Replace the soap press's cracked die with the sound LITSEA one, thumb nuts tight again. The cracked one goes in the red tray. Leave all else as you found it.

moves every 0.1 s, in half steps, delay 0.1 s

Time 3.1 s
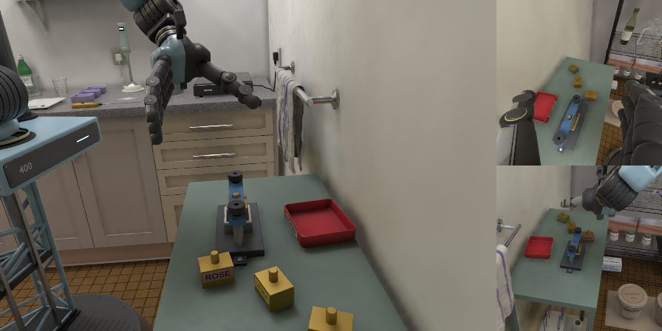C522 R479536404537557427408510462152t500408676i530590678m500590678r470590678e375412451

hold
Rt500503500i500497500m500497500r500497500
R500500500502502499500t500507500i500493500m500493500r500493500
R502500499504504495500t500510500i500490500m500490500r500490500
R503500498507510489500t500510499i500490499m500490499r500490499
R505500497514518481500t500509499i500490499m500490499r500490499
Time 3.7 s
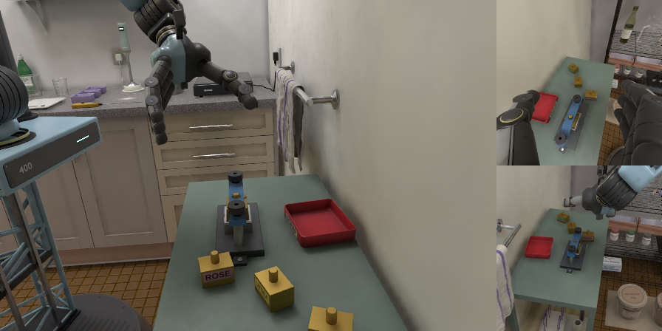C522 R479536404536558427408513464142t500416677i530581679m500581679r470581679e375412451

R508500497522526472500t500508500i500490500m500490500r500490500
R511500495530536462500t500507500i500489500m500489500r500489500
R513500494537546453500t500507500i500489500m500489500r500489500
R516500495541554445500t500507500i500489500m500489500r500489500
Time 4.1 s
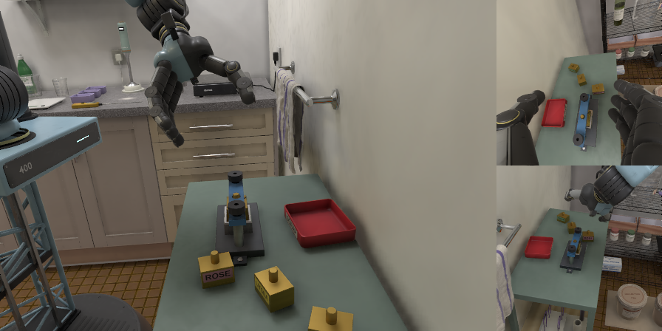C522 R481536403535562430408538488119t500425676i530568678m500568678r470568678e375412450

R517500494544562442500t500507499i500489500m500489500r500489500
R516502492547568440500t500508499i500488500m500488500r500488500
R516502492548572441500t500509499i500488500m500488500r500488500
R516502492546574442500t500510500i500488500m500488500r500488500
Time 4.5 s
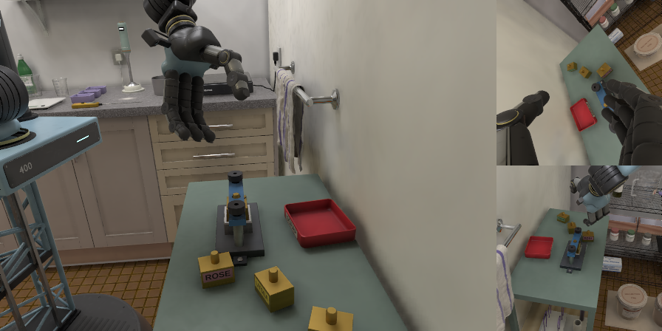C522 R484537402531571436443568547094t500435676i530553678m500553678r470553678e376412449

R515502493545576443500t500510500i500488500m500488500r500488500
R514506491544578446500t500510500i500488500m500488500r500488500
R514506491544578446500t500510500i500488500m500488500r500488500
R514506491543580449500t500510500i500495500m500495500r500495500
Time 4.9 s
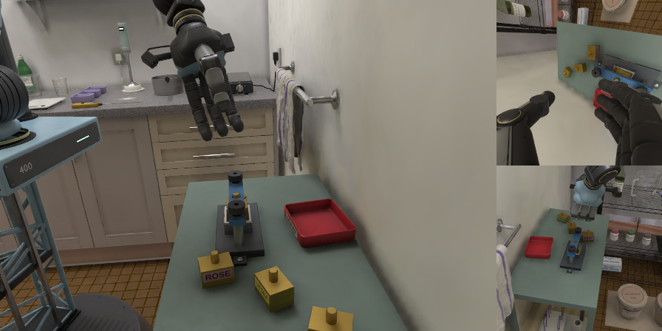C522 R487538401528577443498560580073t500444676i530540678m500540678r470540678e377412448

R512506493543584452500t500511500i500495500m500495500r500495500
R511508491542586454500t500512500i500496500m500496500r500496500
R511510491540586455500t500512500
R509512492537588458500t500501500i500499500m500499500r500499500
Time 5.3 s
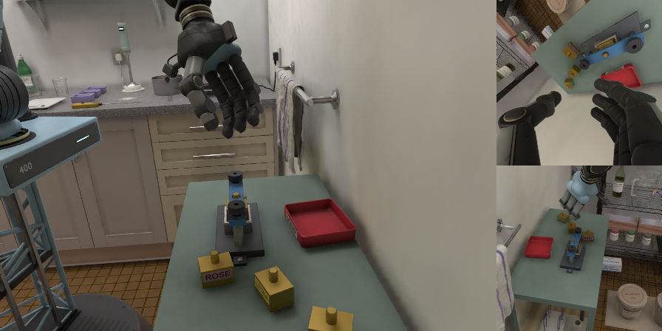C522 R489539399524584451561526575054t500456676i530534678m500534678r470534678e380413447

R509512492536590460500t500507499i500495499m500495499r500495499
R509512492536592463500t500502500i500499500m500499500r500499500
R507514489537592465500t500505500
R505516490534594467500t500502500i500501500m500501500r500501500
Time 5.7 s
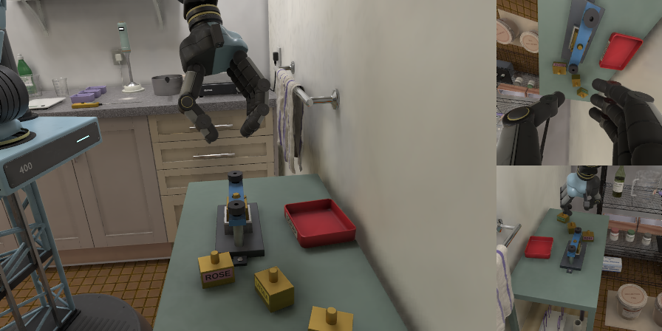C522 R491543398519590461598486516046t500462676i530531678m500531678r470531678e385414446

R505516490533594470500t500510498i500496499m500496499r500496499
R506520491532596472500t500501500i500501500m500501500r500501500
R504520488531598474500t500502500i500499500m500499500r500499500
R502522489528598477500t500498501i500503501m500503501r500503501
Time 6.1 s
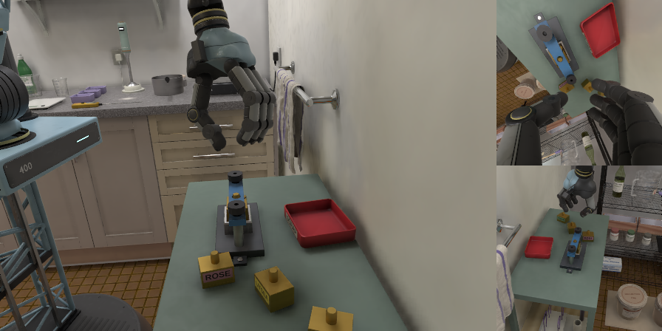C522 R492546396515594469585472455040t500467675i530530677m500530677r470530677e389416445

R502522489527598478500
R502522489526600481500
R501524487525602484500
R500524488525602487500
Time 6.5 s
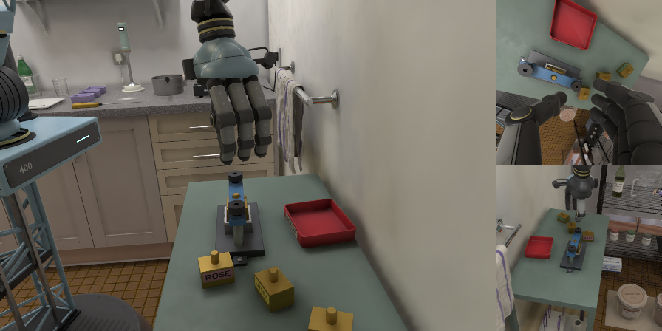C522 R492550394511597478530476408044t500465676i530532678m500532678r470532678e395418444

R499526487523602488500
R499526487521602492500
R497526488520602494500
R499528487518596498500
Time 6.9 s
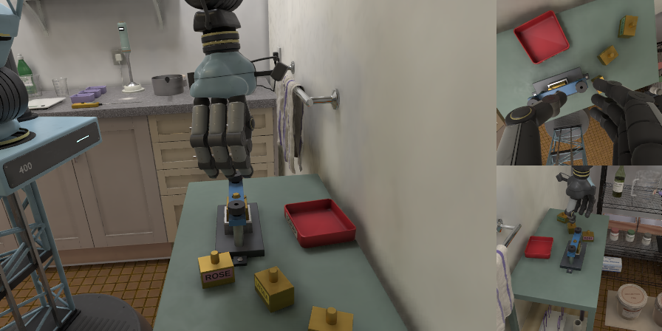C522 R492556392506599489460492409044t500465676i530532678m500532678r470533678e402421444

R497524488516590499500
R498520489512578500500
R497518492510566501500
R497512492508550502500
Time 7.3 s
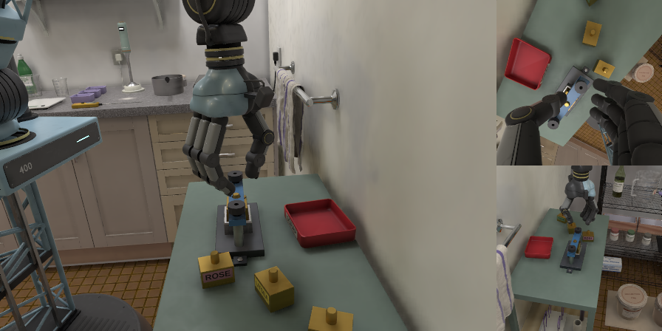C522 R492561389502600497415500448044t500465676i530533678m500533678r470533678e410425444

R497510492506536501500
R498506497503520501500
R498502501501510502500
hold
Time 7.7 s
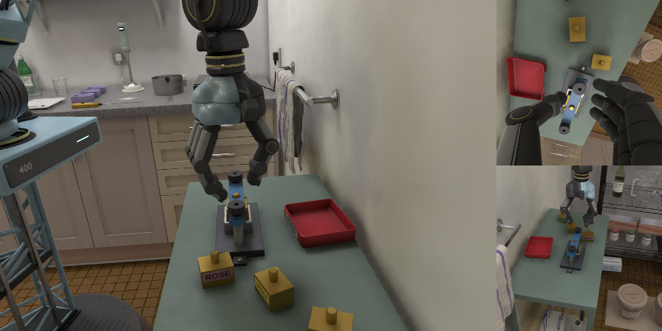C522 R491562389501600500405501468044t500465676i530533678m500533678r470533678e413427444

hold
R499500498
hold
hold
hold
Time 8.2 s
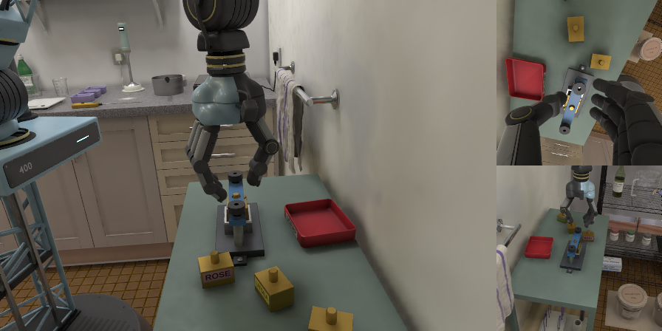C522 R491562388500600500405500469044t500465676i530533678m500533678r470533678e414428444

R500508500500514500500
R500518500500532500500e511506502
R500536500500560500500
R498548501500576500500
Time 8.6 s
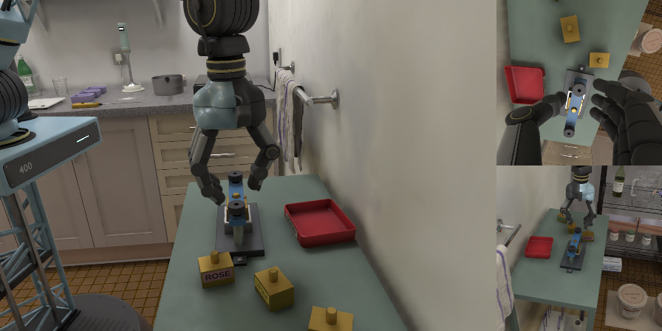C522 R491565389500600500401500483044t500465676i530533678m500533678r470533678e415428444

R498546501498564501500
R500534500498536501500
R502516499500514500500
hold
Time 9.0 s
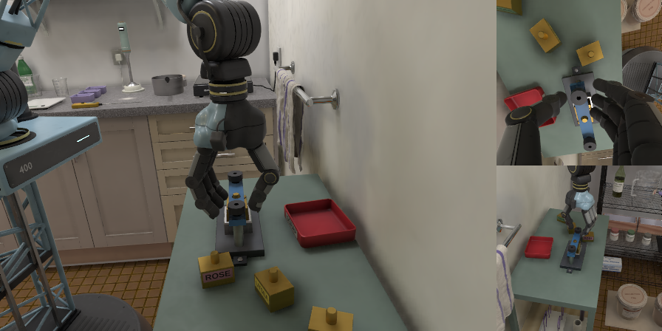C522 R491573389500600500402500521044t500465676i530533678m500533678r470533678e421432448

R500500500
hold
hold
hold
Rt500503500i500496500m500496500r500496500
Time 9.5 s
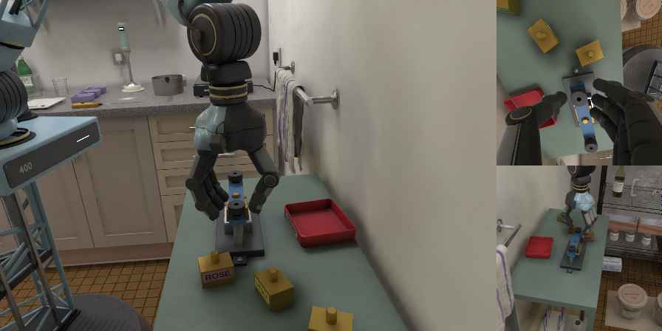C522 R491573389500600500402500522044t500465676i530532678m500532678r470532678e422433447

R502498499t500507500i500493500m500493500r500493500
Rt500510500i500490500m500490500r500490500
R504500500500498500500t500511500i500489500m500489500r500489500
Rt500505500i500497500m500497500r500497500
Rt500505498i500498499m500496498r500498499
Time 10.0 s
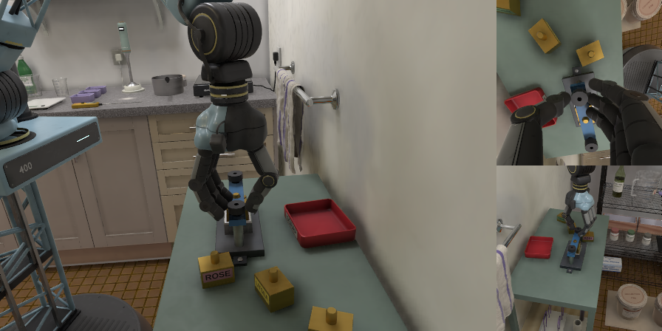C522 R491573388500600500402500521028t500473676i530523678m500525679r470523678e422433447

Rt500515494i500494497m500489496r500494497
Rt500525489i500488495m500483494r500488495
R500500500500498500500t500523489m500483494
Rt500525489i500490497m500478493r500490497
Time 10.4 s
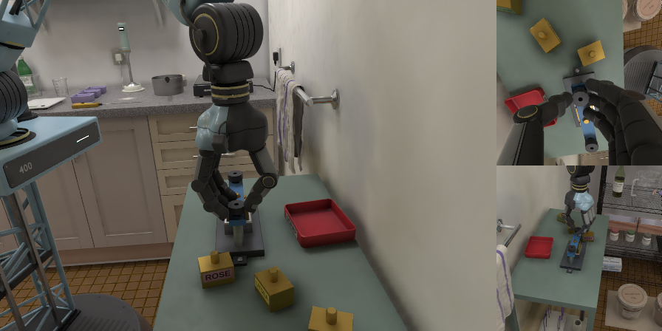C522 R492573388500600500402500521025t500477675i530516676m500526678r470516676e422433447

Rm500477493
R496498500499498498500t500523490m500476493
R496498500499488498500m500475492
R495498503500472500500
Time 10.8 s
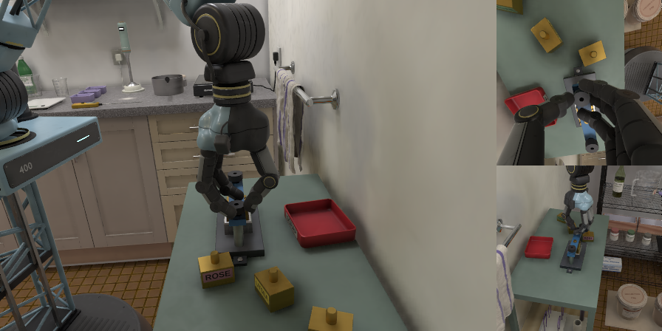C522 R492573388500600500402500519024t500479674i530507673m500527679r470507673e422433447

R495498503502442499500
R495498503502414499500
R494498502502400499500
R494498502500398500500
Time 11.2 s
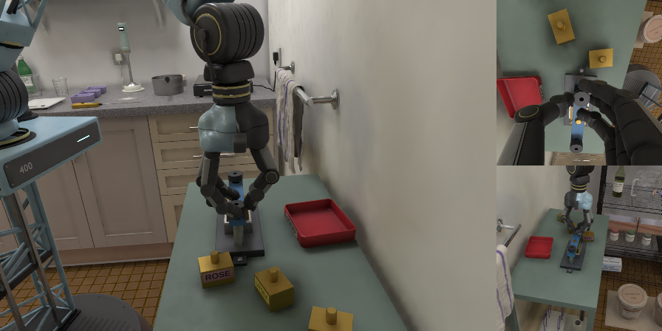C522 R492573389500600500403500475024t500479674i530507673m500527679r470507673e419432442

R496498500500396500500
R496498500501396497500
R496498500502396499500
R494498499502396499500
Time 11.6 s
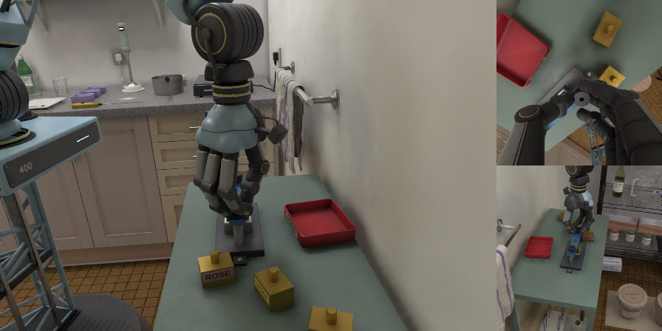C522 R492573389499600500437499423024t500480674i530507673m500528679r470507673e417430437

R496500498502396499500
R496498498502398499500
R496498498502398499500
R498498497502396499500t500522491m500474492
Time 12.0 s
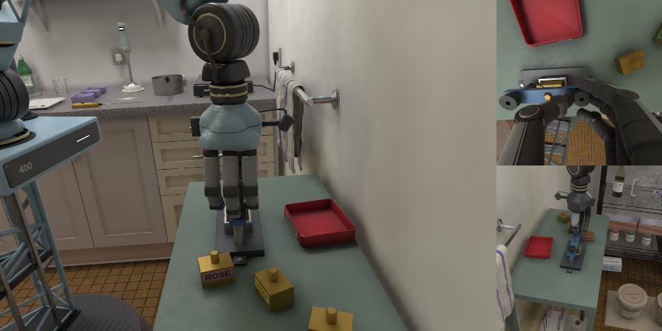C522 R491573389500600499503499400024t500480674i530507673m500528679r470507673e413429431

R498498497503396501500e480500453
R500500496503396501500
R500500496503396501500t500520492i500500501r500500501
R501500497502396499500m500475492
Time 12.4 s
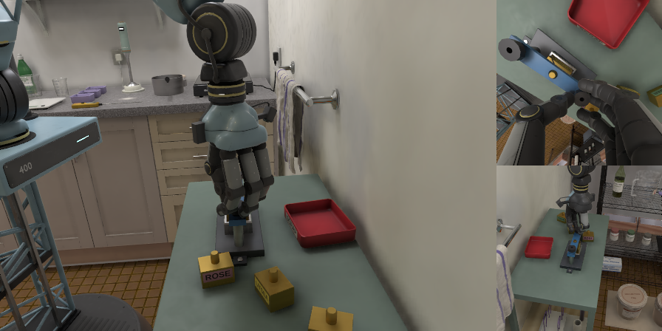C522 R490573389500600500574500433024t500480675i530507673m500527679r470507673e408429421

R501500497502398499500t500519492i500501501r500501501
R502500499501398502500t500518492m500476492
R502500499501396502500t500517493i500502501m500477493r500502501
R502500499501396502500t500516494
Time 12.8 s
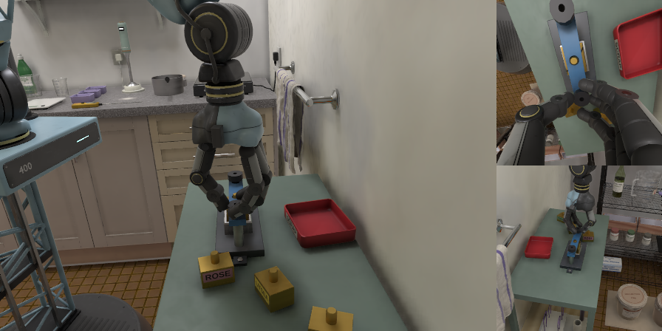C522 R490573388500600500599500489025t500479675i530507674m500527679r470507674e406429416

R502500499501396502500
R503500501501396502500t500516494i500501500m500478493r500501500
R503500501500396500500t500515494
R501500502502396499500i500501500r500501500
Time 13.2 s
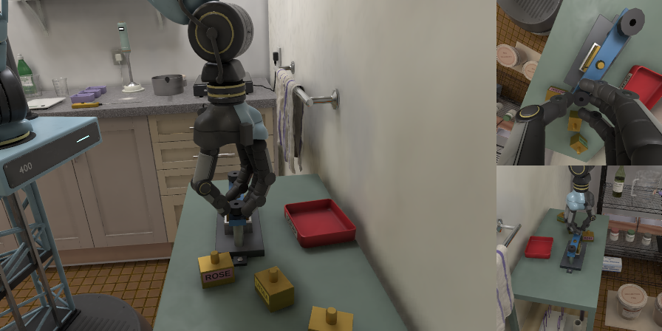C522 R490573388500600500582500557025t500479676i530509674m500527679r470509674e404430409

R502500503501398502500
R502500503501398502500
R502500503500396500500e484516453
R499500503500396500500
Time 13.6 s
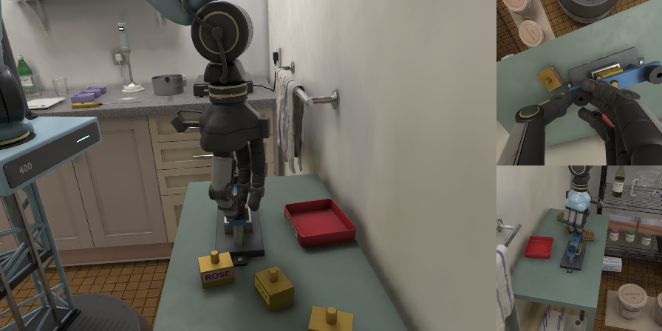C522 R491573387500600500525500597025t500478676i530509674m500526679r470509674e401432401

R499500503500398500500t500517493
R500500504500398500500
R500500504501396502500
R498500504501396502500
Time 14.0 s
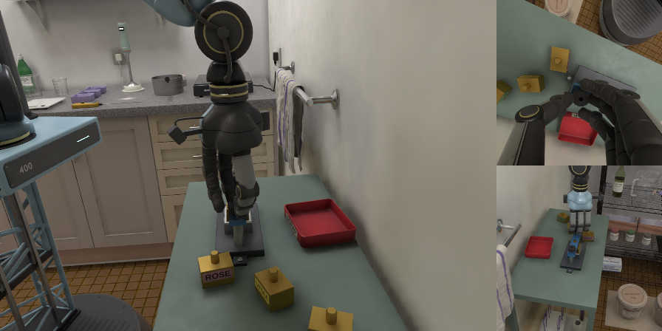C522 R492573387500600500447501585025t500478676i530509674m500526679r470509674e397437389

R498500504500396500500
R498500504500398500500
R498500504500402500500
R497502502500426500500e487526456
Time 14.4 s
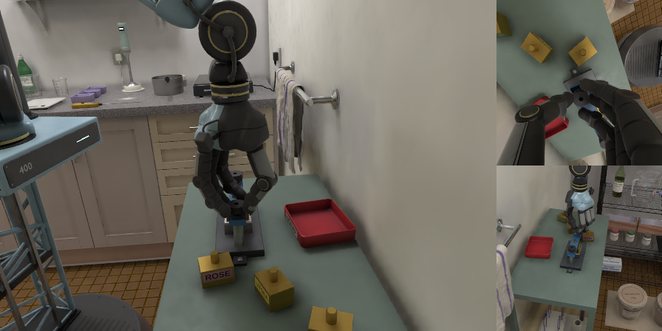C522 R492573388500600499407500537025t500478676i530509674m500526679r470509674e395441383

R497500502500452500500e486526459
R498500501500478500500
hold
hold
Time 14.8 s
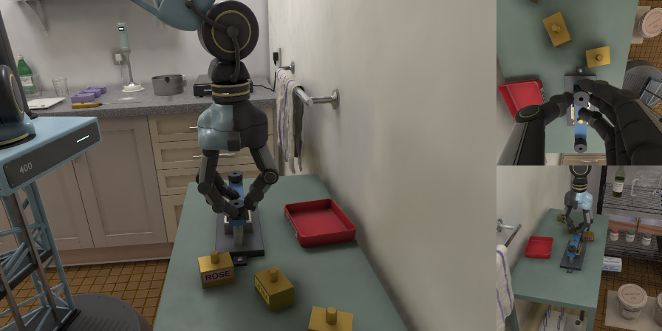C522 R492573388500600499400500500025t500478676i530509674m500527679r470509674e393445375

hold
R497500499
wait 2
R496500500t500509497m500489497e496506490
R494500499t500501500m500499500e492510484
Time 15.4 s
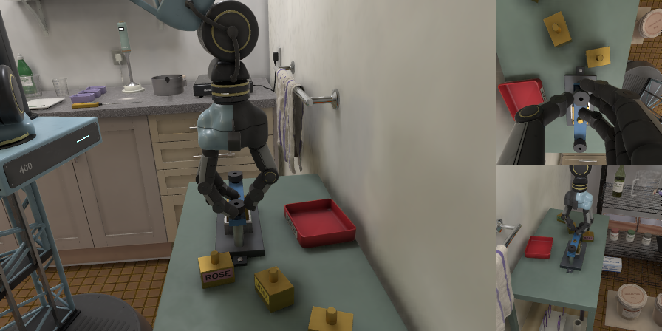C522 R492573388500600499400500499025t500478676i530509674m500527679r470509674e393445375

R493500500t500499500i500501500m500501500r500501500e490514480
Re491512482
Rt500501499i500502500m500502500r500502500
R497502499501502502500t500501499i500502500r500502500
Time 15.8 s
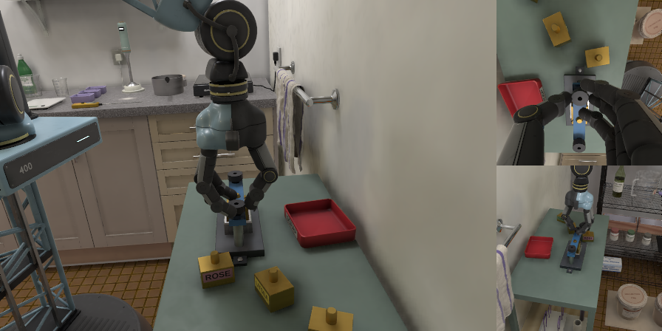C522 R491572388500600499400500499029t500475676i530510674m500527679r470510674e391448372

Rt500497499i500506501m500505500r500506501
R497502499500504500500t500493499i500515502m500507499r500515502
R497498499500510500500t500491499i500516503m500505499r500516503
R498496501500522500500i500513502m500502499r500513502
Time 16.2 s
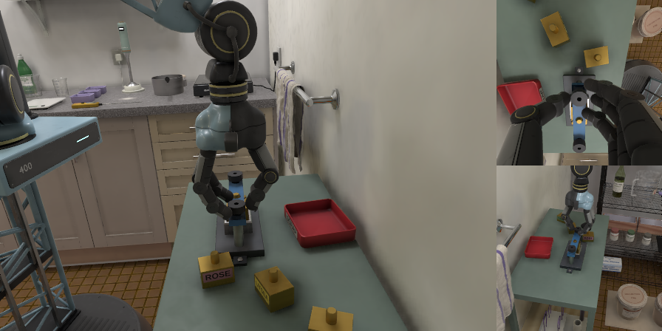C522 R491573388500600499400500501039t500471676i530520676m500533679r470520676e391448371

R500496500500554500500t500497500i500508501m500499499
R500500500500582500500t500500501i500504501m500498500r500504501
R500498500500596500500m500497500e516460559
R500500500500596500500m500498500
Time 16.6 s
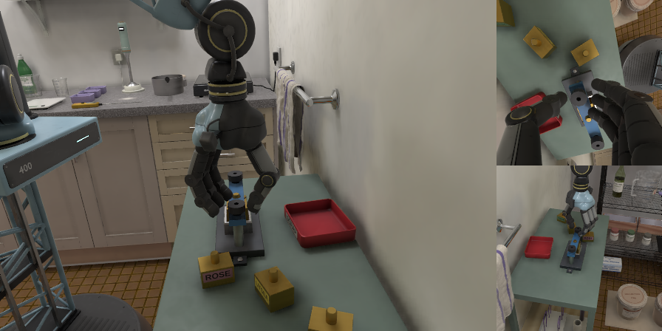C522 R491573388500600500413500550042t500466676i530530678m500532678r470530678e393442379

R500498500500596500500t500501500
R500500500500598500500
R500498500500602500500
R501498502498602501500
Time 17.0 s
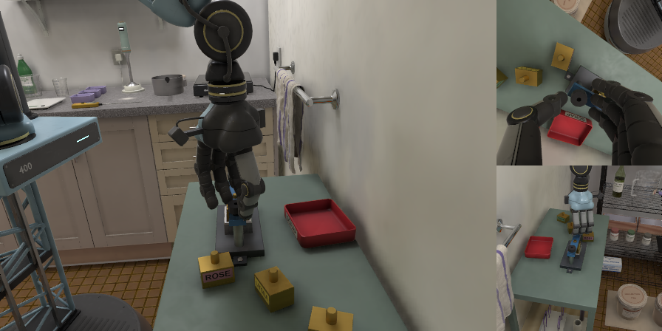C522 R491573388500600500456500590041t500467676i530530678m500531678r470530678e396438387

R500498500498602501500
R500500500500602500500
R500500500500602500500
R498500501500600500500
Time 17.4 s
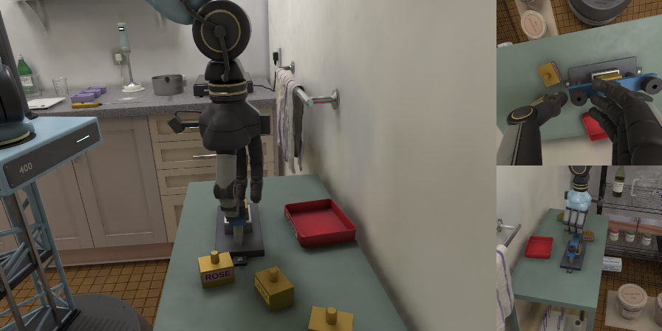C522 R491572388500600500527500596041t500467676i530530678m500531678r470530678e399434397

R500500500498600501500
R500500500498602501500e514490534
R500498500500602500500
R500500500500602500500
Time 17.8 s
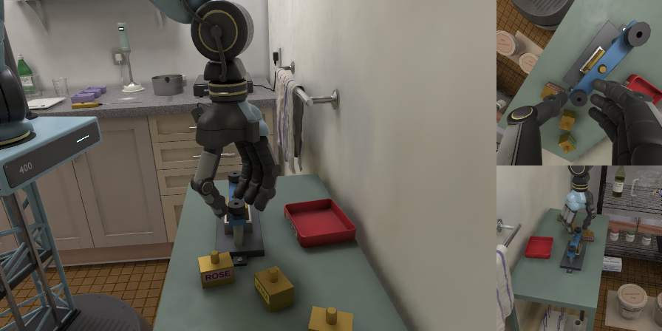C522 R491572388500600500583500555041t500467676i530530678m500531678r470530678e402431405

R500500500500602500500
R501500502500602500500
R500500500500602500500
R497498499498602501500
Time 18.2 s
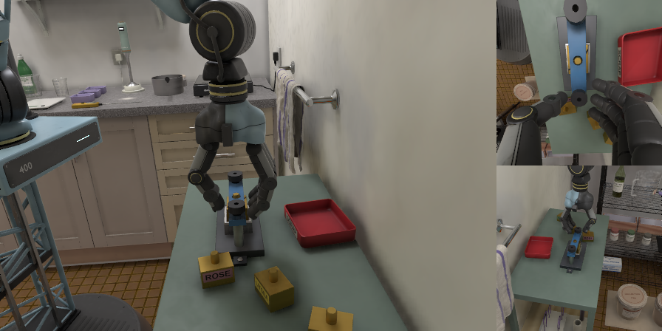C522 R491572388500600500598500478041t500467676i530530678m500531678r470530678e406429414

R500500500498602501500
R500498500500600500500
R500500500500600500500
R500500500500602500500
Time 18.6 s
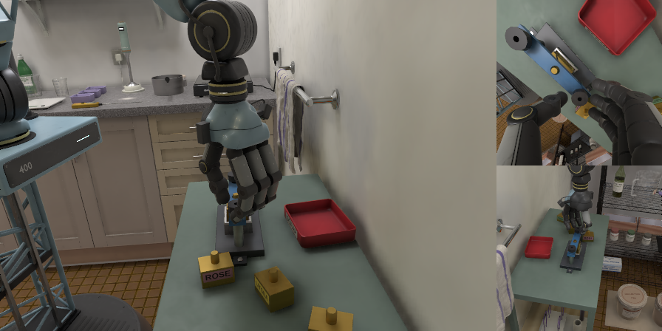C522 R491572388500600500567500425041t500467676i530530678m500531678r470530678e408429419

R501500502498602501500
R500500500498602501500e511500529
R500500500498602501500
R499500498500602500500
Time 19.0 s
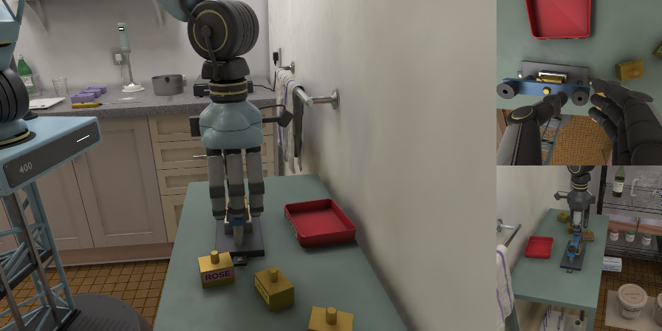C522 R491572388500600500501500400041t500467676i530530678m500531678r470530678e411429426

R500500500500600500500
R498500501500602500500
R500500500498602501500
R500500500498602501500
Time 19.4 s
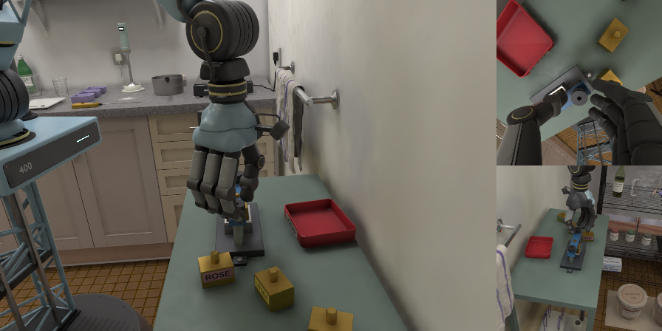C522 R491572388500600501435501424041t500467676i530530678m500531678r470530678e414429432

R500500500498600501500
R500500500500602500500
R500500500500602500500
R500500500498602501500
